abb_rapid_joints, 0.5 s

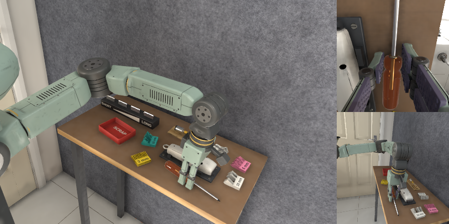R joints 19 100 84 95 79 99 -3, 435 -471 821, 3 8 -100, -93 38 0, 25. Torso joints 543. Camera -137 -468 1406, 83 12 -55, 20 -98 9
MoveAbsJ [19.3,100.5,84.4,94.7,78.6,99.2,-2.7], vmax, fine, tool0;
g_MoveTo 24.8;
Set_torso [543.2];

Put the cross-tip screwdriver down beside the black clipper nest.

MoveAbsJ [19.5,100.5,84.6,94.5,78.6,99.4,-2.7], vmax, fine, tool0;
g_MoveTo 40.0;
